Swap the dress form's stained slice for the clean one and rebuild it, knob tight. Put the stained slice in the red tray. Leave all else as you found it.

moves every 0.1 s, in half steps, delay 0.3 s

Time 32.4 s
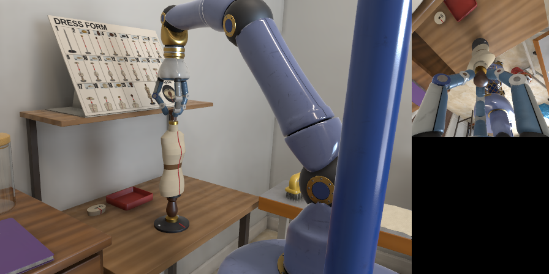C512 R477535489500600501599500485024t500481645i517510645m483510645e520480420

R502500500500466500500t500527482i466480472m535481472
R502498500500444500500t500525485i469481476m532483476
R502498500500426500500t500523486i471482478m531484478
R502498500500408500500i472482478
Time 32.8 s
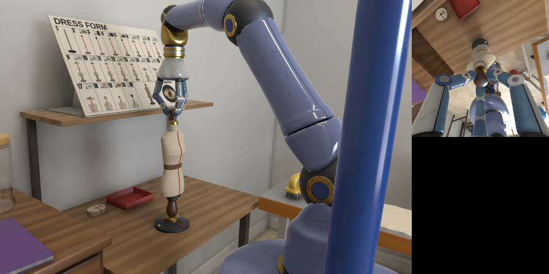C512 R477535489500600501600500494020t500483645i516510645m483509645e521480420

R502498500500394498500t500522487i472482479m530485479
R502498500500390500500
R502498500500390500500
R502498502500388500500
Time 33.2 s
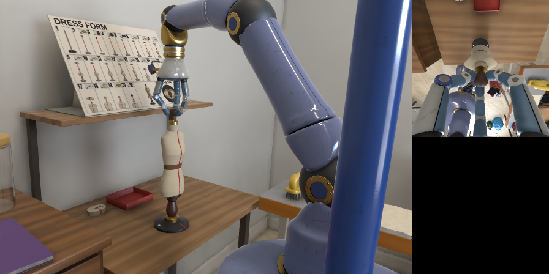C512 R477535488500600501588499548020t500483645i516510645m483509645e522480421

R500498502500388500500
R500498502500390500500
R500498502500390500500
R500498502500388500500
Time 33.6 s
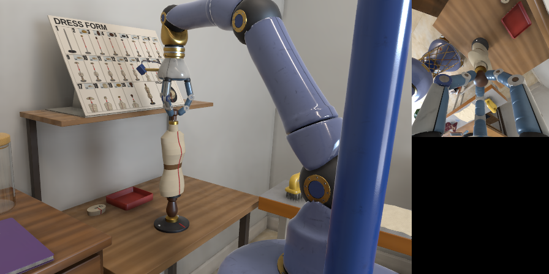C512 R477535488501600501521499598020t500483645i516510645m483509645e525480422

R500498502500390498500
R500498502500388498500
R500498502498390500500
R500498502498386500500i472483479m530486479
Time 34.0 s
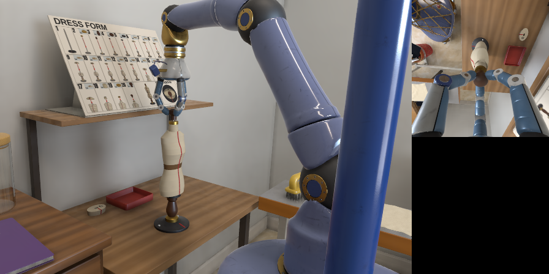C512 R477535488500600501441499580020t500483645i516510645m483509645e528479424

R498498502500386500500
R498498500500388500500
R500498500500388500500
R500498500500390500500
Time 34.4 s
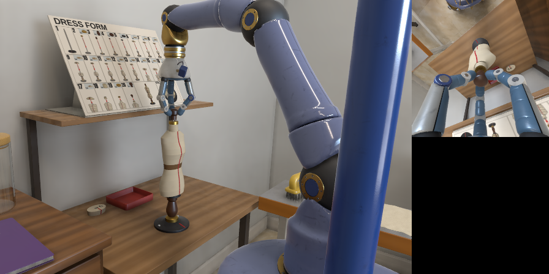C512 R478535489501600501400501507020t500483645i516510645m484509645e530480426

R498498500500388500500
R500496500500390500500
R500496500500388500500
R500498500500388498500
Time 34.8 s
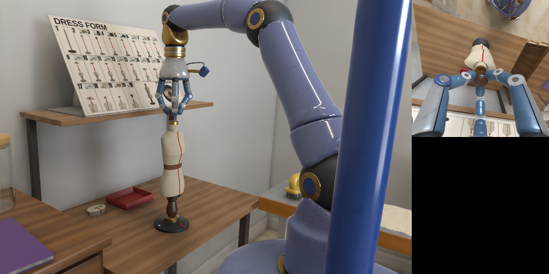C512 R477535489500600501430501429020t500483645i516510645m484509645e532480428

R500496498500398500500e514504515
R500496498500436500500i472482479m531487479
hold
hold
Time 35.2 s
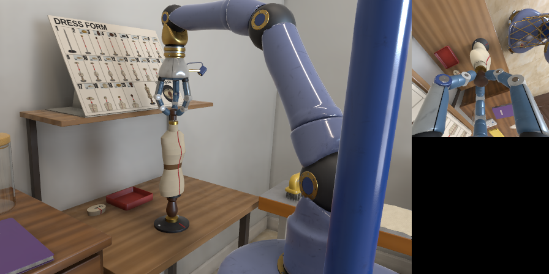C512 R477535489501600501508501400020t500483645i516510645m484509645e534481431

hold
R502498500500504500500t500512494i485491491m516493491
R502498500500506500500t500499500i499500500m500499500
R502498498500512500500i500501500m499500500
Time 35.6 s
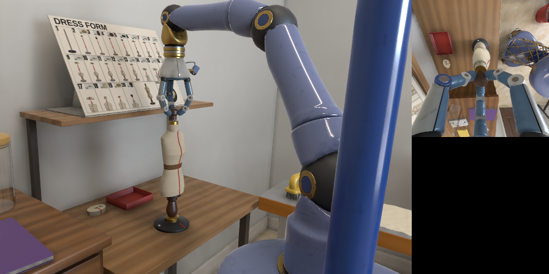C512 R477535489501600501536500407020t500483645i516509645m484510645e536482432

R502498498500524500500t500499500i501501500m499500500
R500498500500542500500t500499500i501501500m499500500
R500500500500562500500t500498500i502502500m499501500
R500500500502586500500t500492500i506504500m494503500
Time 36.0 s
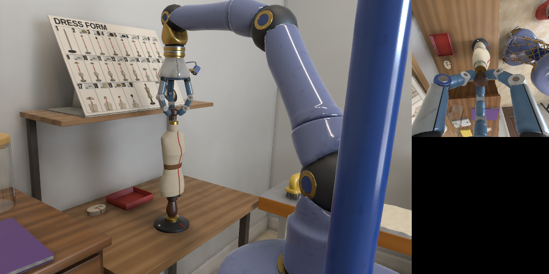C512 R477535489501600501531501405024t500481645i518509646m482510646e535482432

R500500500502602500500t500492501i506504501m493504501
R500500500500608502500
R500500500500610502500t500497501i503502501
R500498500500612500500
